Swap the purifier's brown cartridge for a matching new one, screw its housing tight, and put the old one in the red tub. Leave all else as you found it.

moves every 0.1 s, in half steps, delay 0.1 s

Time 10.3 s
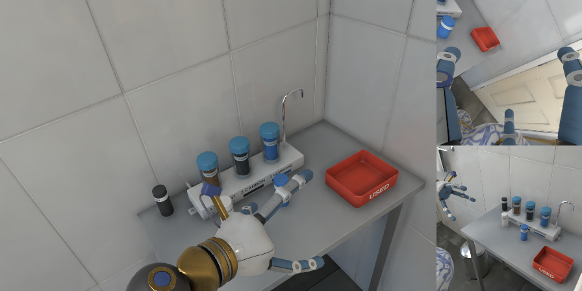C539 R507614334569534564573464442142t500418647i571541647m429541647e483592215

hold
B502497499
B508488496
B515476493
B522464490
B527456487
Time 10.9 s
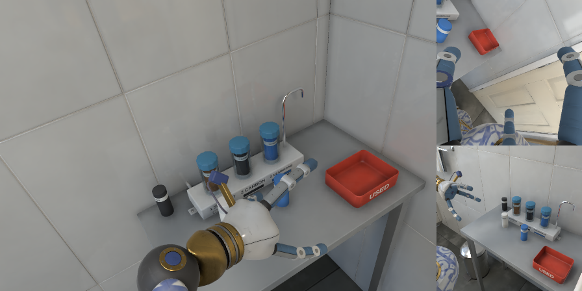C539 R513614344570534563571464440142t500418647i571541647m429541647e486592226

B531450485
B533448484
B532449484
B529453485
B525459488
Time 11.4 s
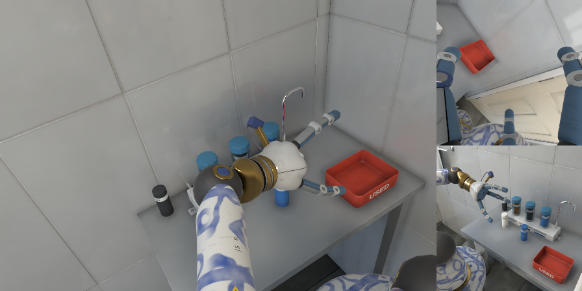C539 R531614376573535558568464436142t500418647i571541647m429541647e497592258

B520469491
B513479494
hold
hold
hold
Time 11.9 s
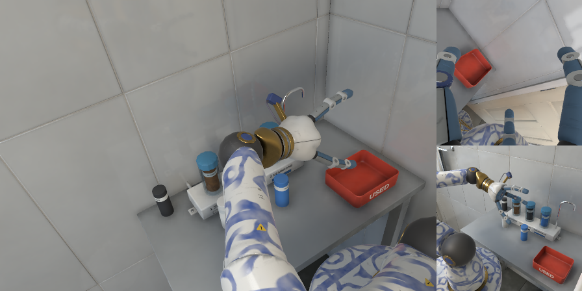C539 R537614386575534557567464435142t500418647i571541647m429541647e501592270

hold
hold
hold
hold
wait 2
R492502503497498505500
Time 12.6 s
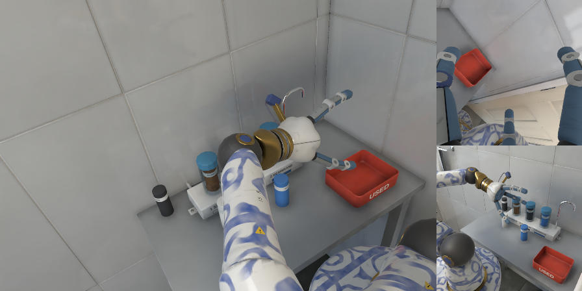C539 R537614386575534557567464435142t500418647i571541647m429541647e501592269

R477506507496496514500
R459508512493492523500e512470508
R440506516491488533500e519458511
R421502518489484543500e527442517
R401496518486480553500e537430524
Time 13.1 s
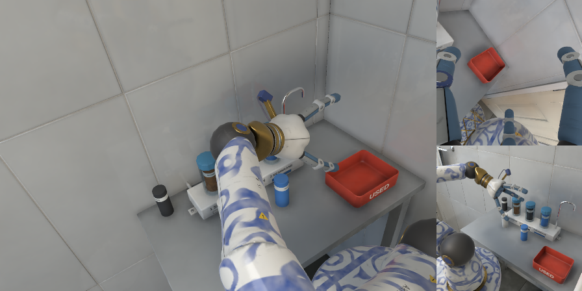C539 R526616388562552559577475442142t500418647i571541647m429541647e505582272

R384484516482476562500e545422530
R370462514480472570500e556416542
R357434513479470578500e564412552
R358404511479466583500e573412561
R378370505480460581500e591412565
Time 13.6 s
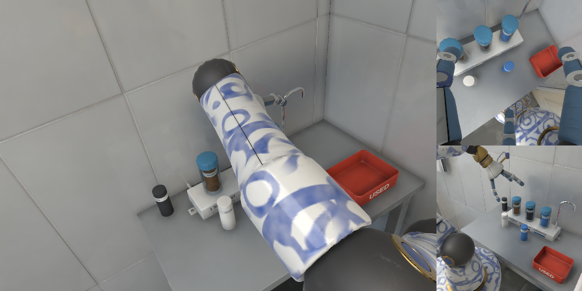C539 R490607391505584555590520462142t500418647i571541647m429541647e520561284

R440364492485454559500e611422554
R503394488493454534500e621436543
R535434496494456517500e616448550
R541468512492456507500e601458567
R535498525489458504500e583468583
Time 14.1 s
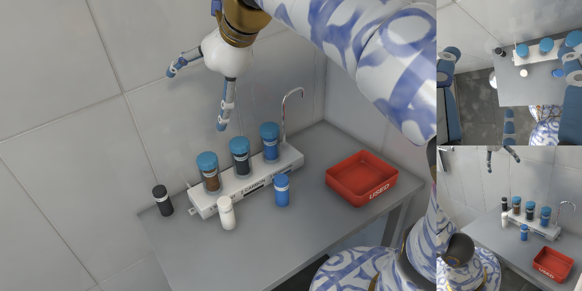C539 R482580389454582535586551494142t500418647i571541647m429541647e549545299

R523524531487462500500e560478592
R512546532484466497500e538488597
R501564531481468493500e518496599
R494578526480468491500
R489586519484470488500
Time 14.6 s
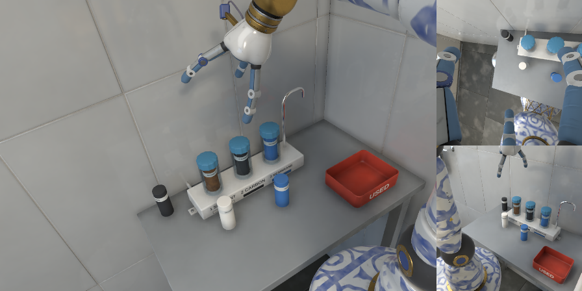C539 R485590396449586506585550516142t500418647i571541647m429541647e557542325

R485588513486472487500e471512575
R484586506488474483500e460514563
R483582499489474481500e453516553
R487572499492478483500e456516541
R489562495493482486500e460516530
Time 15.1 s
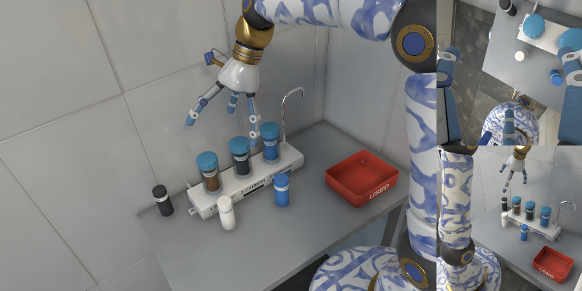C539 R482613398463591483586541532142t500418647i571541647m429541647e547546341

R492550494497486488500e466514521
R494536495498490490500e474510512
R497522496498494495500e483506508
R498510499499496497500
hold
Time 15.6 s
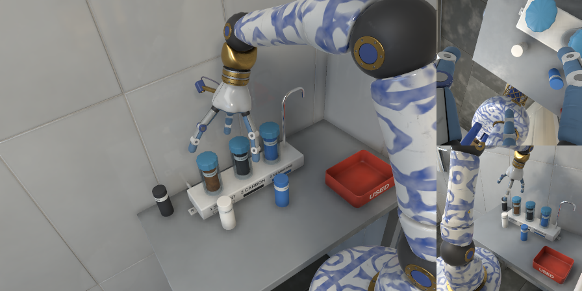C539 R480624397473594477585534540142t500418647i571541647m429541647e541548345

hold
R492502512508496497500t500503500i498499500m502499500
R482506525516490494500t500508500i493496500m507496500
R466516544526482488500t500512500i490494500m510494500
R457522559536476484500t500511500i490494500m510495500
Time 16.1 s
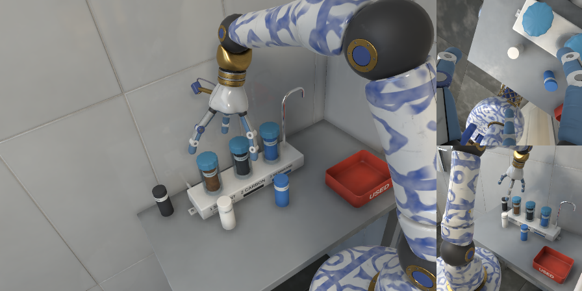C539 R478625401478596483584528547137t500423647i566538647m434538647e537550347

R458524557537476482500t500508500i491495500m509495500
R467522546532478484500t500506500i491495500m509495500
R479518530523484489500t500505500i491495500m509494500
R489514515514490493500t500505500i491495500m509494500
R496506505t500506500i491495500m509494500
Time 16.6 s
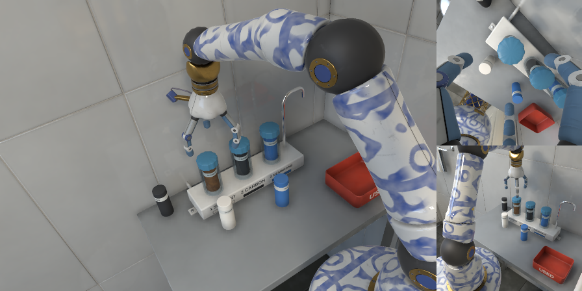C539 R470631413492599506575502566107t500436647i552530647m448530647e528555350

Rt500507500i490494500m510495500
Rt500508500i496498500m504498500
Rt500509500i496498500m504498500
Rt500509500i497498500m503498500
Rt500497500i499499500m501499500
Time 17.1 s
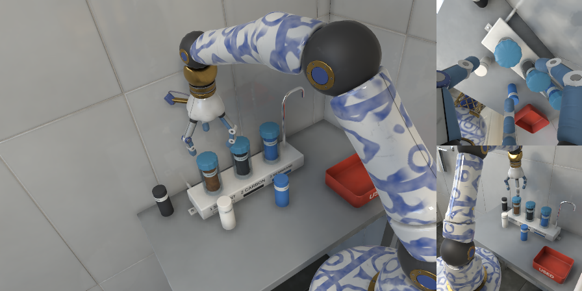C539 R469632413492599507574501567086t500447647i543525647m457525647e528555349

Rt500508499i484491497m516491497
R499502502t500502500i498499500m502499500
R494512504497506496500
R487526505494516495500t500502500
R479542508492524494500m497502500
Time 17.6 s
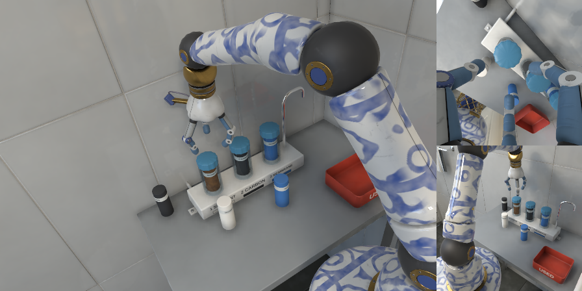C539 R468634414494600506576501564075t500452647i538522647m462522647e525557351

R478552509491528491500i498499500m502499500
R481556509492522494500i499499500m501499500
R487554505495514496500t500510498i487492497m513492497
R496540503t500502500i498499500m502499500
R500526500t500507499i491495498m509495498
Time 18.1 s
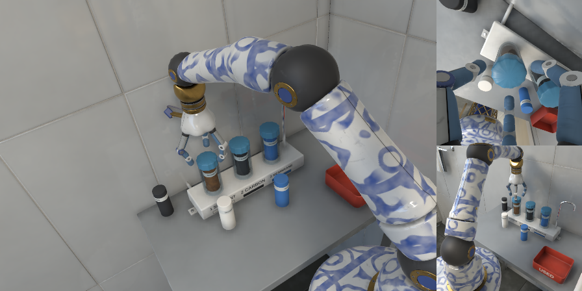C539 R464647415501600500587500549063t500458646i534519646m467519646e517566357

Rt500499501i504503501m496503501
R500502500
Ri505503501m495503501
Rt500505500i494497500m505497500
Rt500511500i490494500m510494500
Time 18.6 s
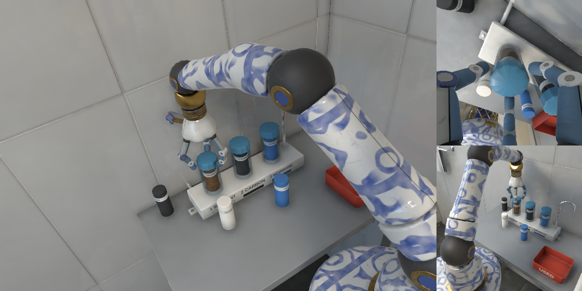C539 R464650415500600500587500549066t500459647i535521647m465521646e517566357

Rt500503500i499499500m501499500
Rt500510497i488493496m512493496
Rt500522491i473484486m527484486
Rt500534484i460477474m540476474
Rt500534483i460477473m541477473
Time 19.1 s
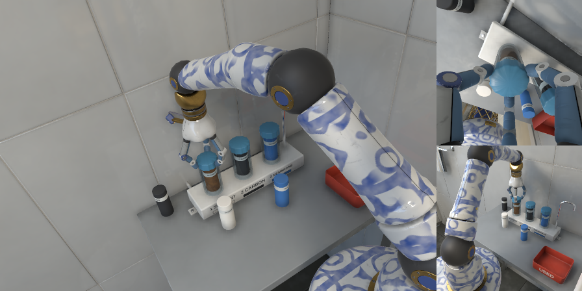C539 R464650415500600500587500549050t500467645i528516645m471516645e517566357

Rt500533484
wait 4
R503496499
hold
hold
R500496500500454500500
R500496500500408500500
R503496499498390499500
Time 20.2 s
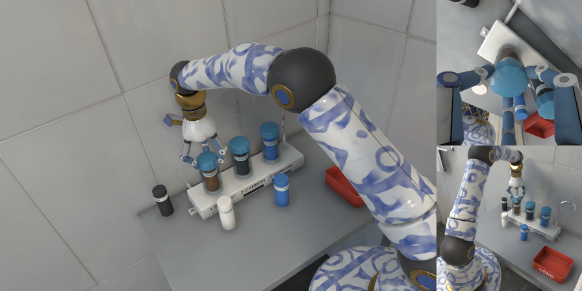C539 R464650416500600500567500574049t500467645i526518645m470514645e518565358

R503496499498388499500i464474474m543480473
R503496499500386500500
R503496499500388500500
R501496498499388497500
R500496500499390497500
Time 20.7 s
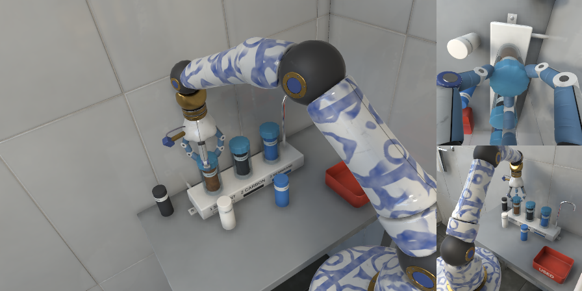C539 R464650415500600500470500595049t500467645i528516645m471516646e523565362

R502496501498388499500
R502498501498388499500
R500498500500390500500
R500498500500390500500
R500498500499388497500
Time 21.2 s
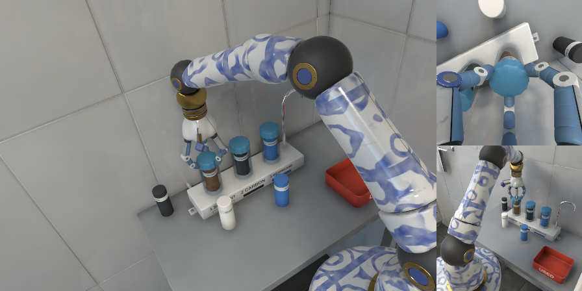C539 R464649415499600500403499523049t500467645i528515645m472517645e527566367

R500498500499388497500i461478474m540478473
R500498500501390498500
R500498500500390500500
R500498500498390499500
R500498500501390498500
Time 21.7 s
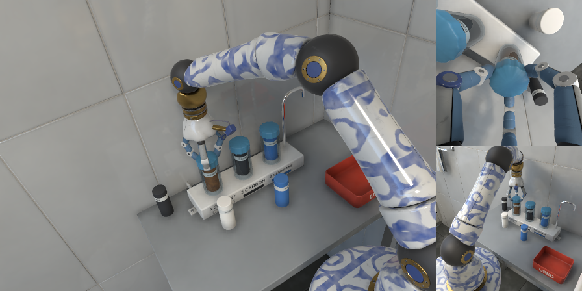C539 R464649415500600499431499428049t500467645i528516645m472517645e530568372

R500498500501390498500e517512521
R500498500501388498500
R500500500500388500500
R501500498500388500500t500525490i469482483m532482483
R499500497501388498500t500509497i488493496m512493496
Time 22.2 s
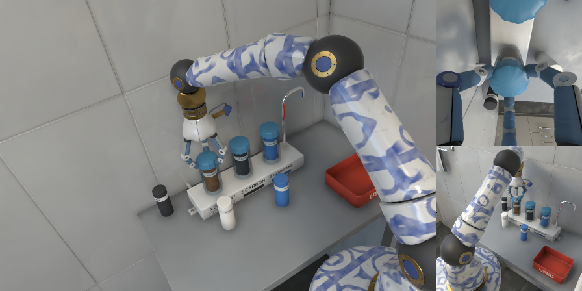C539 R464649415500600499527500404049t500467645i528516645m472516645e535571377

R498500499501398498500t500499500i500500501m500501500
R500500500500436500500i501501500m499501500
R500500500500476500500t500499500m499501500
Rt500499500i501501500m499501500
Rt500496500i504502500m496503500
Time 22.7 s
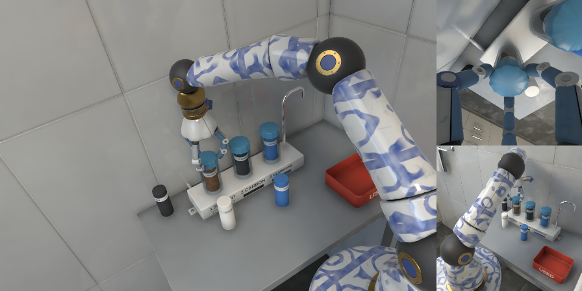C539 R464649415500600500570500428055t500464646i530518646m469517646e536573379

Rt500494500i505503500m495504500
Rt500495501i505503501m496503501
R500500500t500498501m498501501
R500502500
hold
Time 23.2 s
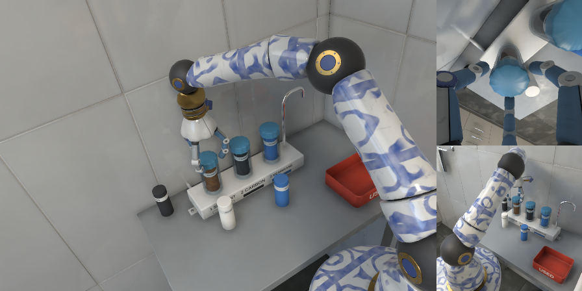C539 R464649415500600500570500428066t500459647i536521647m465521647e536573379

hold
hold
R500498500500544500500
R500498500500588500500
R500498500502604501500
R502500501502606501500
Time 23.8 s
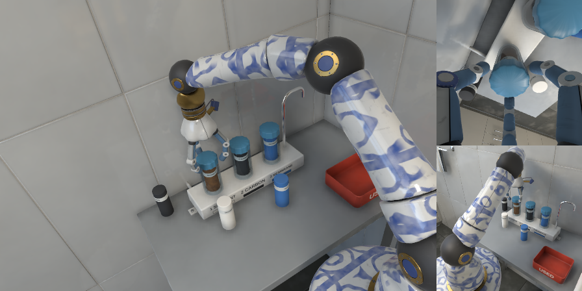C539 R464649415500600500535500406066t500459647i536521647m465520647e534571376

R502498501502606501500
R500498500500604500500
R500500500499606502500
R500500500502608501500
R501498498502606501500
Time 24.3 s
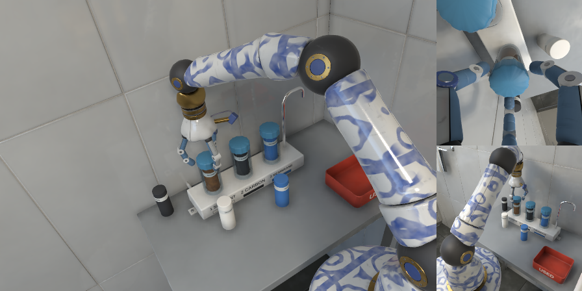C539 R464649415500600500440499420066t500459647i536521647m465520647e530568371

R500498500502604501500
R502500501500606500500
R500500500500606500500
R500498500500604500500
R500498500501606503500
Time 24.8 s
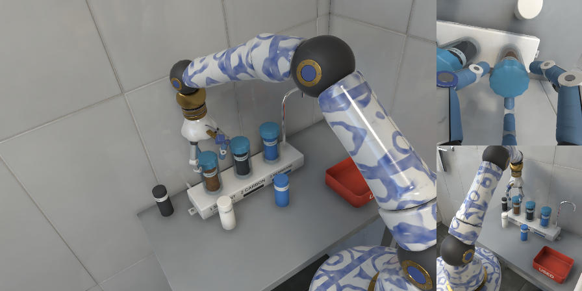C539 R464649415500600500400500505066t500459647i536521647m465520647e526566367

R500498500501606503500
R500498500500606500500
R500500500500606500500e489500490
R500500500502606501500
R502498501502606501500
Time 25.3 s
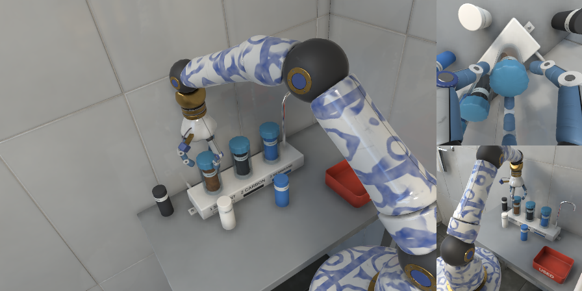C539 R464649415500600500450500587066t500459647i536521647m465520647e523566363

R500498500500606500500
R500500500499606502500
R500500500501606503500t500503500i497498500m503498500
R500498500502606501500t500505500i495497500m504497500
R500498500500598500500t500505500m505497500
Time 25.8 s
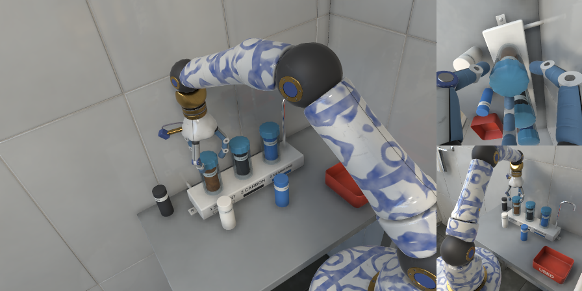C539 R464649415500600500545500589064t500461647i535520647m466520647e519565359

R500500500500562500500t500505500i495497500m505497500
R500500500500522500500t500505500i495497500m505498500
Rt500510497i487492496m513493496
R500500500t500523491i471483486m528483486
R500500500500492500500t500531486i463479477m536478477
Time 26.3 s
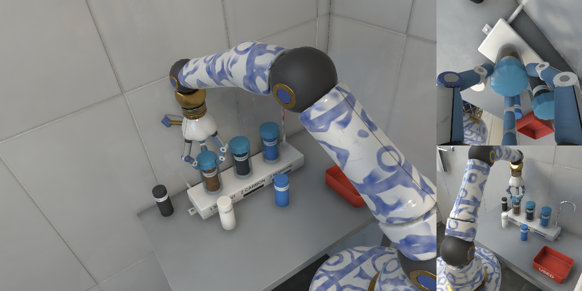C539 R464649415500600500574500567052t500466647i529517647m471517647e518566358

R500498500500456500500t500527488i467481481m533480481
R500498500500416500500t500525490i469482483m531481483
R501498498500398500500t500524490i471483484m530482484
R502498501500394500500t500523491i471483485m529483485
R500498500500394500500i472483485
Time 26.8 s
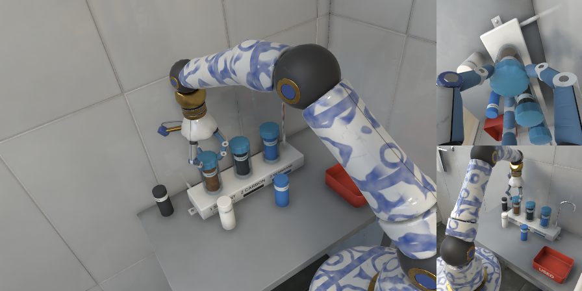C539 R464649415500600500522500597050t500468646i528517646m471517646e521565361

R500498500501394498500
R500498500501394498500
R500500500498394499500
R500500500498394499500
R500500500500394500500
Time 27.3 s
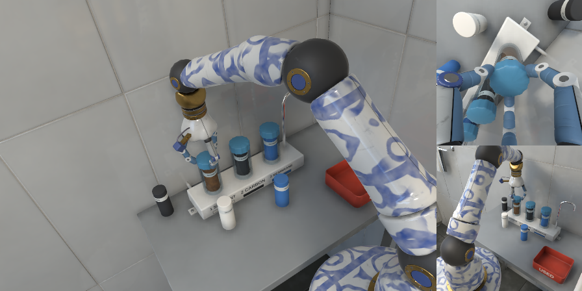C539 R464649415500600500431500572050t500467646i528517646m471517646e525566365

R500500500500394500500
R500500500499392497500
R500500500499394497500
R500500500498394499500
R500500500500392500500e518508522
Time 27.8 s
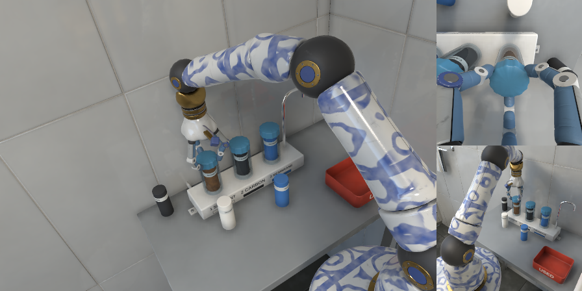C539 R464649415500600500402500482050t500467646i528516646m471517646e528567369

R500500500500394500500
R500500500498394499500
R498500499499394497500
R498500499501394498500
R498500499500394500500
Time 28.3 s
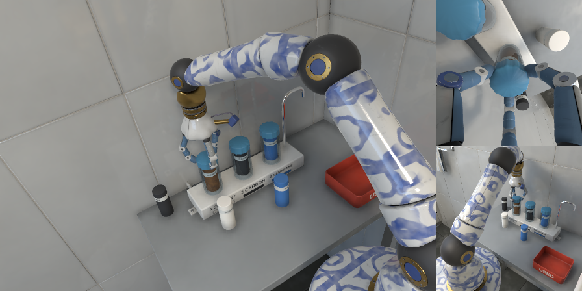C539 R464648415500600500461500408050t500467646i528516646m471517646e532569374

R500502500498394499500
R501502498498394499500t500518493i478487490m523486490
R499502497501394498500t500506499i492495498m508495498
R499502497501400498500t500499500i501500500m500501500
R498502499498438499500t500499500i501501500m499501500
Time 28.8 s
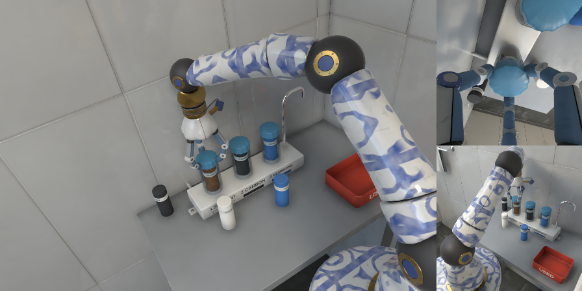C539 R464648415500600500555500417051t500466646i529516646m471516646e535572378

R500502500498478499500t500499500i501501500m498501500
Rt500498500i501501500m498501500
Rt500495500i504502500m495503500
Rt500494500i505503500
Rt500496500
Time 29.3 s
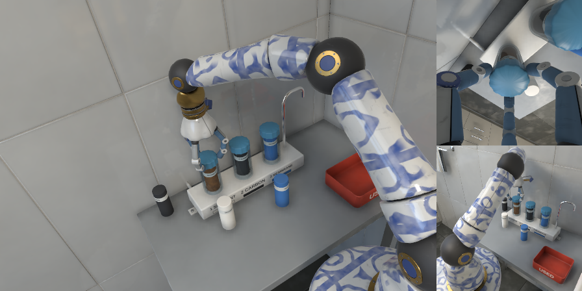C539 R464648415500600500570499428060t500462646i532519647m467519646e535573379

R500500500500508500500
R500500500502544501500
R500498500502582501500
R501498498500602500500
R500500500499606502500
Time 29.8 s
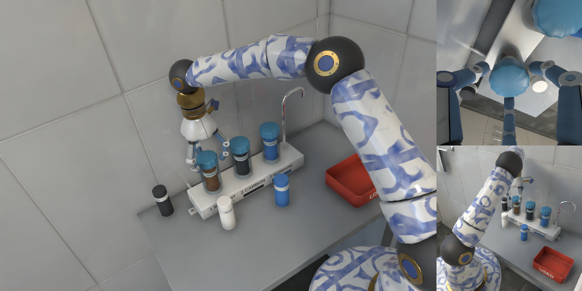C539 R464648415500600500535500406066t500459646i536521646m465520646e534571376

R501498503502606501500
R502498501502606501500
R500498500502606501500
R500500500500606500500e490494489
R500500500499606502500
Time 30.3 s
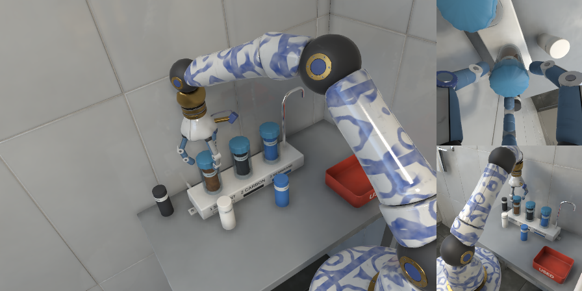C539 R464648415500600500441500419066t500459646i536521646m465520646e530568371

R500500500499606502500
R501498498500606500500
R500498500500606500500
R500498500502606501500
R500498500502606501500
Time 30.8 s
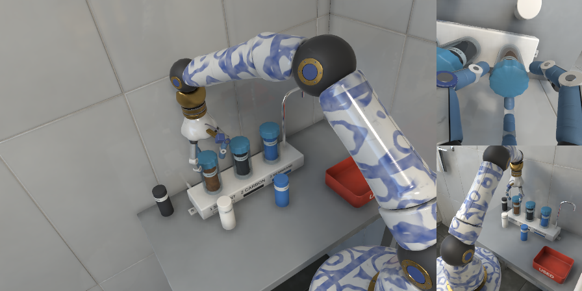C539 R464648415500600500400500505066t500459646i536521646m465520646e527566367

R500500500500606500500
R500500500500606500500
R500500500502604501500
R501498498502606501500
R500498500501606503500
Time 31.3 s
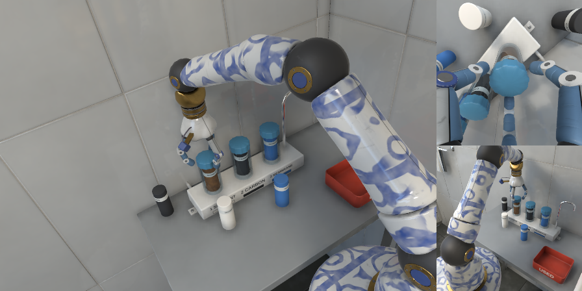C539 R464649415500600500450500586066t500459646i536521646m465520646e523565363

R502498501501604503500
R502500501500606500500
R500500500500606500500t500502500i498499500m502499500
R498500499502606501500t500505500i493496500m504498500
R500498500502600501500i496498500
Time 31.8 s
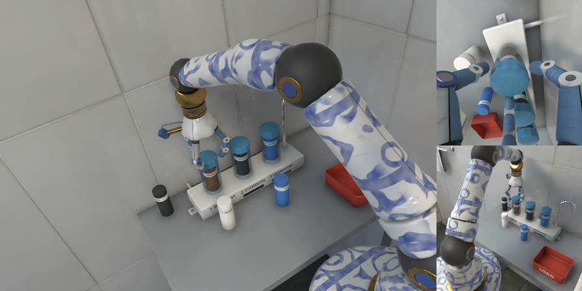C539 R464649415500600500544500590065t500460646i535520646m465520646e519565359

R500498500500562500500t500505500i496498500m504498500
R500500500500522500500t500505500i496498500m504498500
Rt500505500m504498500
Rt500501500i499499500m501499500
R502500501500492500500t500513496i482490494m517490494
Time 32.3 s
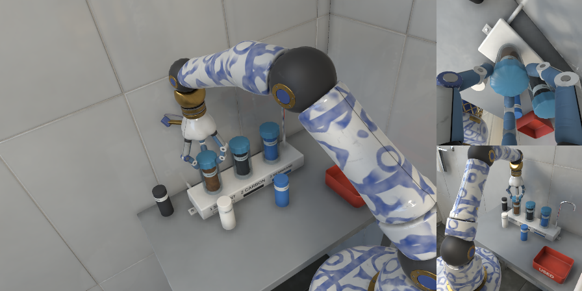C539 R464648415500600500575500566054t500466647i530518647m470518646e518565357

R502500501500454500500t500526489i467481482m532481483
R500500500500416500500t500533484i461477475m539478476
R500498500498398499500t500530485i464479477m536480478
R500498500498394499500t500528487i466480480m534481480
R500498500500394500500t500527488i468480481m533482481
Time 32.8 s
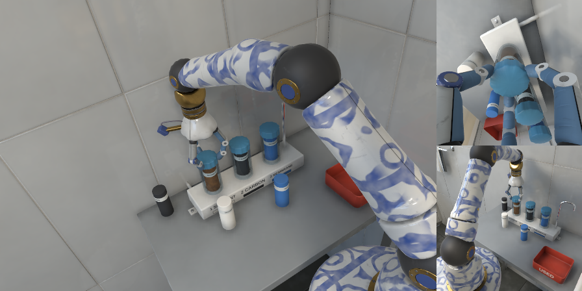C539 R464649415500600500522500597049t500468646i528517646m471516646e520565360

R502498501500394500500t500526489
R502498501498394499500
R500498500498394499500e518506522
R500500500498394499500
R500500500498394499500
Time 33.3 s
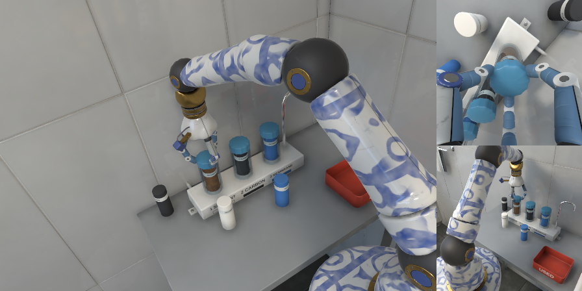C539 R464648415500600500431500572049t500468646i528517646m471516646e525566365

R500500500501394498500
R500500500501394498500
R500500500498394499500
R500500500498394499500
R500500500499394497500
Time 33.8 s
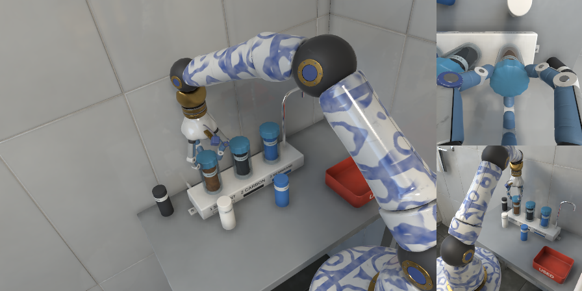C539 R464648415499600500402499482049t500468646i528517646m471516646e529567369

R498500499501394498500
R498500499501394498500
R500500500499394497500
R500500500499394497500t500528488m534483482
R501500498500392500500
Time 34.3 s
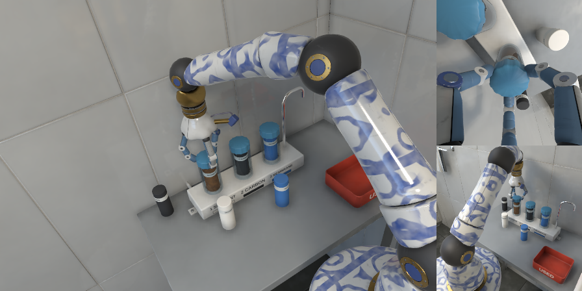C539 R464648416500600500461500408049t500467646i528516646m472516645e532569373

R499500497500392500500
R499500497501394498500t500521492i474484488m526486488
R499502497501394498500t500507498i490494497m509495497e514516522
R501502498498400499500t500499500i500501500m499500500
R500502500498438499500t500499500i500501500m499501500
